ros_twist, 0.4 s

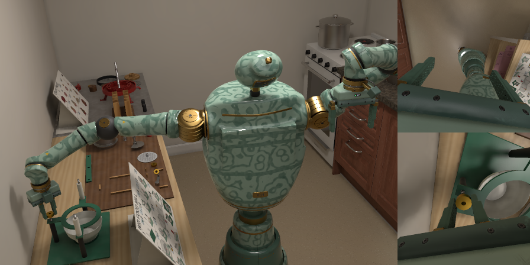R 109 -812 156, 0 1 -100, -58 81 0, 29. L 356 233 545, 7 0 -100, 0 -100 0, 110. Base. Camera 1474 -299 1168, -88 5 -47, 9 99 -6

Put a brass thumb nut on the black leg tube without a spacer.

right_twist: {linear: {x: -0.008, y: -0.005, z: -0.008}, angular: {x: 0.00, y: 0.00, z: 0.00}}
right_gripper: {position: 0.000}
left_twist: {linear: {x: 0.000, y: 0.000, z: 0.000}, angular: {x: 0.00, y: 0.00, z: 0.00}}
left_gripper: {position: 0.110}
cmd_vel: {linear: {x: 0.000, y: 0.000}, angular: {z: 0.000}}
